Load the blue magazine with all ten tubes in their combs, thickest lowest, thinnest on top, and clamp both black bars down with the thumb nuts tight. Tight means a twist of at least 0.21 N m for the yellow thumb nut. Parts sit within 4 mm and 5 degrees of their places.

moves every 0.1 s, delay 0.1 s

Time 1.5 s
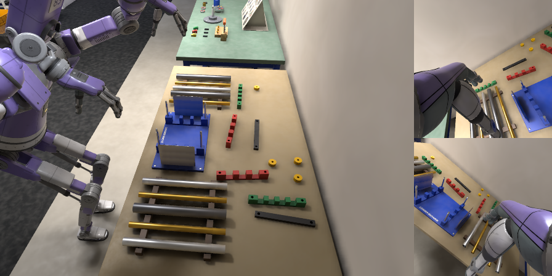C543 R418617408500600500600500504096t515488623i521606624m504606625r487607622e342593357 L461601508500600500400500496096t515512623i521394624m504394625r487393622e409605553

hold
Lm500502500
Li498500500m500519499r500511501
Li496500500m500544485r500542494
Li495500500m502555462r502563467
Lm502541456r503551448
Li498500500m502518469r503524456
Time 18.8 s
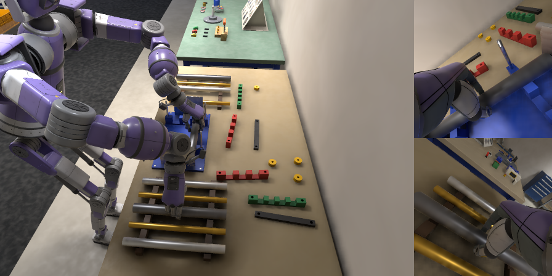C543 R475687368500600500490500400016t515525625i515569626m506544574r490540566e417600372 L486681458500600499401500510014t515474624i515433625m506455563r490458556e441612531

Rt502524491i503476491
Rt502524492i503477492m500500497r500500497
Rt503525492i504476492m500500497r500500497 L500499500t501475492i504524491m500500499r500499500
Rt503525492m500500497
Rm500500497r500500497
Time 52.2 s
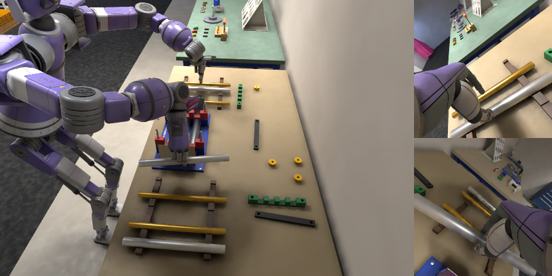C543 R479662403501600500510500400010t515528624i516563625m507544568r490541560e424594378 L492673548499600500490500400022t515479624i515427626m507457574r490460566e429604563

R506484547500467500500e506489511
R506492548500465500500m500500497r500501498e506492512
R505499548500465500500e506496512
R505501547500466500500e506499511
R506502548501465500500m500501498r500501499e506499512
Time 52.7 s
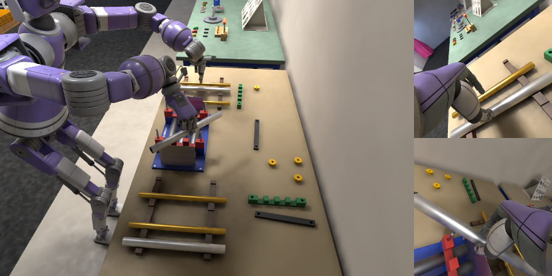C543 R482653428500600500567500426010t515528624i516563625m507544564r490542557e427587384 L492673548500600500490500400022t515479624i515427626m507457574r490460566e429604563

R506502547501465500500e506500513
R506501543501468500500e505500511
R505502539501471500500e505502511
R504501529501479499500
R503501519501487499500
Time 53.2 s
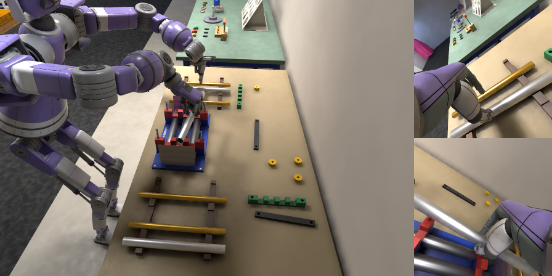C543 R485654453500600499598500478010t515528624i516563625m507545562r490543556e431587391 L492674548499600500490500401022t515479624i515427626m507457574r490460566e429604563

R501501509501493500500
hold
hold
hold
R501508500500501500500 L500509500
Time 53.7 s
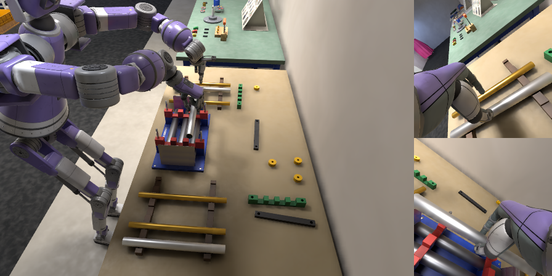C543 R485654458500600500600500491010t515528624i516563625m507545562r490543556e431587392 L492673548499600500490500401022t515479624i515427626m507457574r490460566e429604563

R502517500500502500500 L500518500
R501525500 L500525500
R501529500e503514506 L501526500t500498500i500503500
R500529500 L500524500t500495500i500505500
R500525500 L500518500i500506500
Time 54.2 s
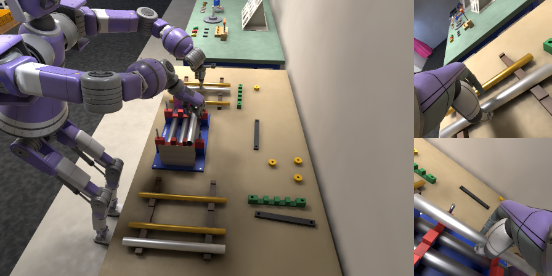C543 R486664458500600500599500489010t515528624i516563625m507545562r490543556e432593394 L492683548499600500490500401022t515479624i515428626m507457574r490460566e430609561

R500517500 L500510500t500496500i500506500
R500511500 Lt500497500i500506500
R500506500 Lt500497500i500506500
R499505500 Lt499496500i500506500
R500503500499501500500 L500500500t500498500i501504499
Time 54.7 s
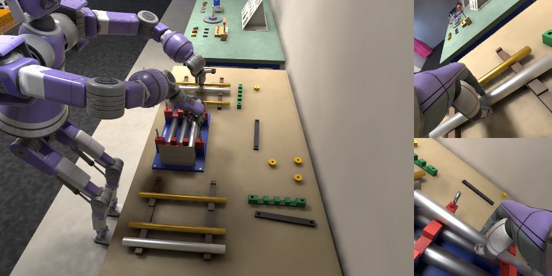C543 R486673458500600500599500489010t515528624i516563625m507545562r490543556e432599395 L492688548499600500490500400012t515473624i515436626m507457574r490460566e430612559

Lt501491498i502510497m500500498r500500498
R500500500500500500500 L500501500t502485495i503516494m500500497r500500497
Lt501482495i502517494m500500497
Lt501481495i502518494m500500497r500500497
Lm500500497r500500497
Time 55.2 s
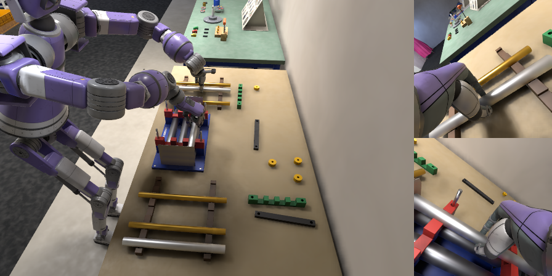C543 R486674458500600500599500489010t515528624i516563625m507545562r490543556e432599395 L492689548499600500490500400010t516473624i516438625m507456572r490460563e430612559

R500500500 Li503517494m500500497
R500503500 Lt502482495m500500497r500500497
R500506500t502514496i502488496 L500499500
R500506500t501505499i501496499 L500491500m500500497r500499497
Rt500499500i500501500 L500480499
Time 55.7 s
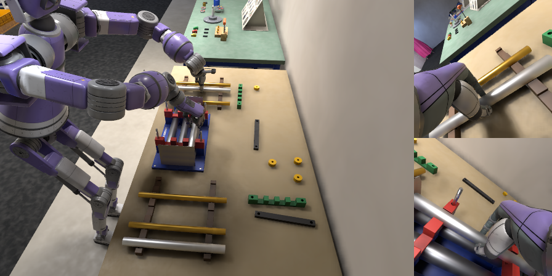C543 R486675458500600500599500489010t515528624i516563625m507545562r490543556e432600396 L492688548499600500490500401010t515472624i515438626m507456567r490460559e430612559

Rt500499500i500501500 L499465496500502499500m500500497e499481508
R500498500t500498500i500502500 L498453492500504500500r500499499
R500491500t500498500i500502500 L496448483500509500500
R500481499t500497500i500502500e500487497 L494449472500514501500m500499499r500499499
R499469494500502500500t500499500i500502500m500499503r500499503e498479492 L493456459500520501500
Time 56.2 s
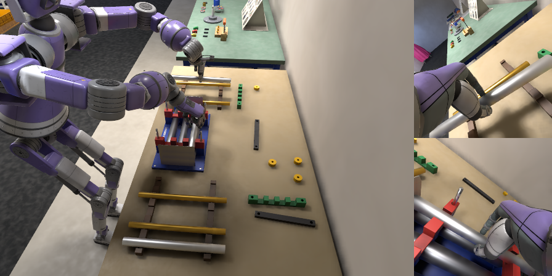C543 R486675458500600500599500489014t515526624i516566625m507545562r490543556e432600395 L491669544500600500483500402010t515472624i516438626m507456564r490458557e429602564

R498460486500505500500t500498500i500503500m500499507r500498506e495475487 L491468450500525501500
R497463471500511500500t500497500i500506500m500499509r500497507e491478479 L489480444500528500500
R496470456500517500500i499505500r500499506e487482473 L488489439500530500500
R494488447500520501500m500500505r500500504e485492471 L488497439500530501500
R494500442500522501500e484499471 L488500438500531501500
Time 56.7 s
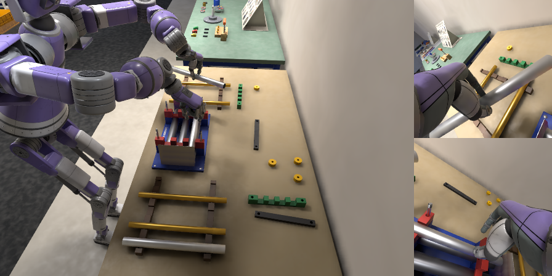C543 R485657446501600500596499473020t515522624i515572625m507543571r490540563e428588386 L486653517500600501440501420010t515472624i516438626m507455563r490458556e432595560

R493509442499522501500t500499500e484504473 L488503440499531501500e512499479
R494510443499522500500r500500501e483505475 L489502440499530500500e512498477
R494511441500522500500e482505475 L488501438499531500500e512499474
R493512441500522500500e481506477 L488502438500531500500e512501473
R494510441499522500500e482506480 L489501443500528500500e510500474
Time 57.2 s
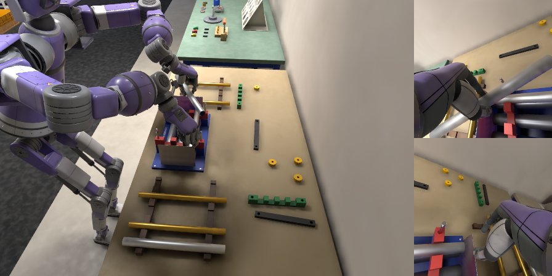C543 R481660414500600500577500436022t515521624i515573625m507543574r490540566e419590371 L479654483500600501405500468010t515472624i516438626m507455563r490458556e439595548

R494510443499522500500e483505482 L491501452499524500500e507500478
R494511443500522500500e484506484 L493501465499518500500e505501484
R494511443500522500500e485506486 L496501478499512500500e503501490
R493511442500522500500e486506488 L499500489499506500500
R494511442499522500500e487506490
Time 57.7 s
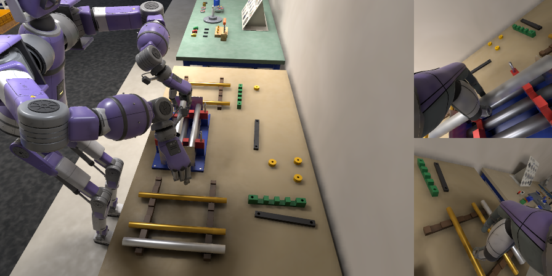C543 R477666382500600500544500410022t515521624i515573625m507543574r490540566e409593361 L474654459500600501400500508010t515472624i516438626m507455563r490458556e443595536

R494511442499522500500e491506493 L500500500
R494511444500521500500e493505495
R494509447500520500500
R495508454499517500500
R496506466499513500500
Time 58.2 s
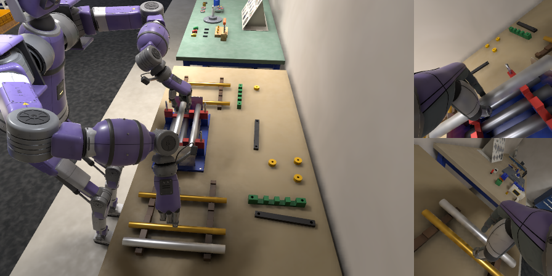C543 R474672350500600501504501400022t515521624i515573625m507543574r490540566e404596357 L474654458501600501400501510010t515472624i516438626m507455563r490458556e443595536

R498504479499508500500
R499501491499504500500
R500500498
hold
hold
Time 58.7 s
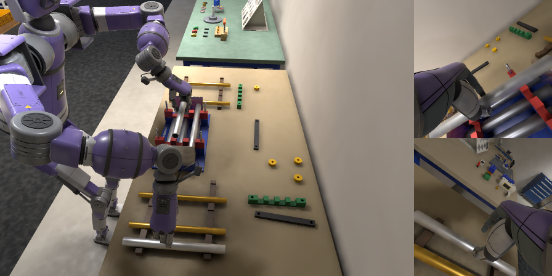C543 R473674340500600500490500400022t515521624i515573625m507543574r490540566e405598358 L474654459500600501400500509010t515472624i516438626m507455563r490458556e443595536

R500509500 L500507500
R500518500 L500516500
R500525500 L500525500
R500526500t500503500i500497500 L500529500
R500524500t500505500i500495500e506509506 L499530501
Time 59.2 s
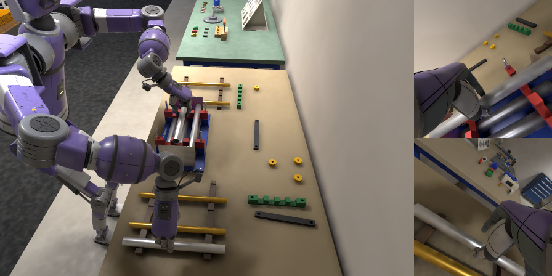C543 R473682340500600500490500400022t515521624i515573625m507543574r490540566e406602359 L474662459500600501400500509010t515472624i516438626m507455563r490458556e443599535

R500518500i500495500 L500525500
R500510500t500504500i500495500 L500517500e500506497
R500504500t500504500i500495500 L500510500e500502498
Ri500495500 L500505500
Rt500504500i501495500 L499505500
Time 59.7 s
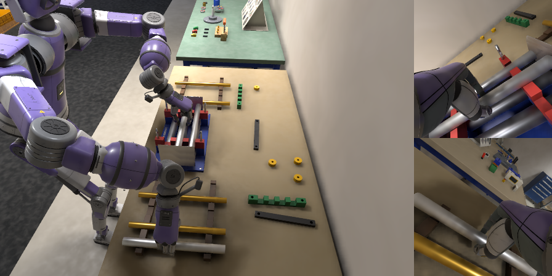C543 R473689340500600500490500400012t515527624i515566626m507543574r490540566e408605361 L474673459501600501400501510010t515472624i516438625m507455563r490458556e443605534

Rt500502499i501496499 L500504500
Rt501509498i502490497m500500498r500500498
Rt501515496i502485495m500500497r500500497
R500500500t501517495i502484495m500500497
Rt501518495i502484495m500500497r500500497
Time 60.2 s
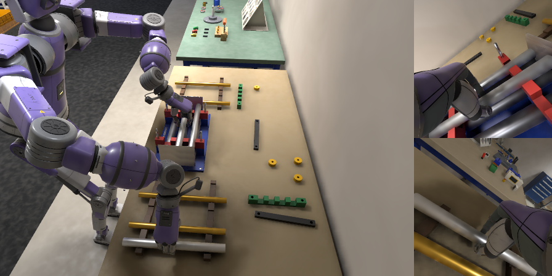C543 R473689340500600500490500400010t515528624i516563625m507543572r490541564e408605361 L474674459500600501400500509011t515472624i516438625m507455563r490458556e443606534

Rm500500497r500500497
R500498500t502517495m500500497
R500490500m500500497r500500497 L500503500
R500479501500499500500 L500507500t502486496i502512496r500499500
R499465504501498500500i503483494m500500497r500501497 L500506500t501495499i501504499r500499500
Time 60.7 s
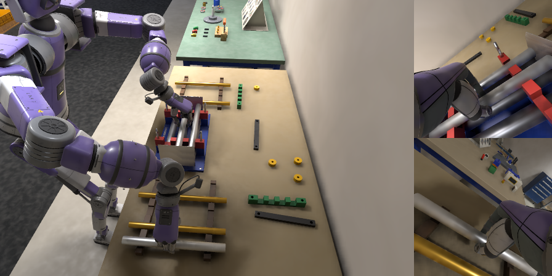C543 R473686340500600500490500400009t515529624i515563625m507544567r490541560e408605361 L474675459500600501400500509011t515472624i516438625m507455563r490458556e443606534

R499453509501497500500 Lt500501500i500499500r500501500
R498447518500493500500e487473489 Lt500501500r500501500
R497448529500489500500m500501498r500501498e488474491 L500498501t500502500i500499500
R496457542500485500500e491481494 L500490503500501500500t500502500i500498500
R495469551500481501500e496486498 L501481507
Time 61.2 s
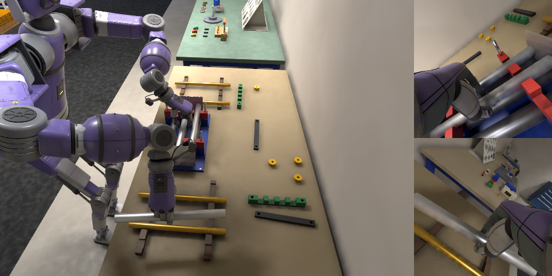C543 R472660350501600500504500400010t515529624i516563625m507544564r490542556e401593355 L474675459500600501400500510014t516475625i516436626m507455563r490458556e442607534

R495480559500478501500e499489500 L504476522500504500500t500503500i500494500m500501504r500501503
R494490561501477501500 L508475539500507500500t500502500m500500506r500501505
R494497565501477501500 L510478552500510501500t500501500m499500506r500501505
R495499564500477500500e515497510 L511480558500511501500m499500506r500501506e471481558
R494502564500476500500e518497513 L512482561500511500500m500501505r500501505e466481555
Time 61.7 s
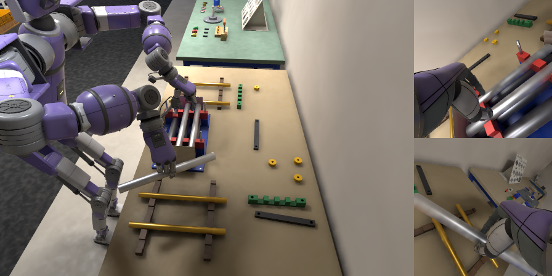C543 R469653383500600500545500410010t515529624i516563625m507545563r490542556e401588356 L478663478500600501402500522019t515477625i516430626m506456569r490459561e437599551

R494501562501477501500e520497515 L512483560500511500500i499500500e463485548
R494502564501476501500e522498519 L512482562500512501500m500500502r500500502e461489543
R494502563501476500500e523498522 L512482560499512501500e462491536
R494502562501477500500e524499525 L511484556500510500500e467494527
R494501563500477500500e525500528 L510486551500509500500e473497520
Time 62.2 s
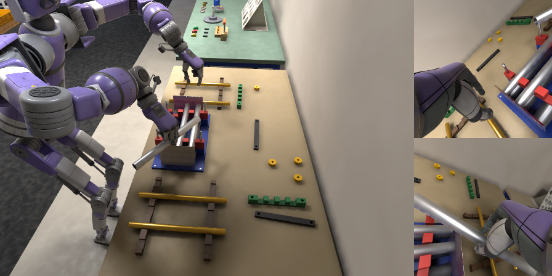C543 R466654418500600500579500439010t515529624i516563625m507545563r490542556e413587365 L484653511500600500409500542019t515477625i515429626m506456574r490460566e417591577

R494501562500477500500e524500529 L508489537500507500500
R494502562501476501500e523500533 L505493524500505500500
R495501558501478501500e520500532 L502497511
R496500550501481500500e516500529 L501499503
R496501536501486500500
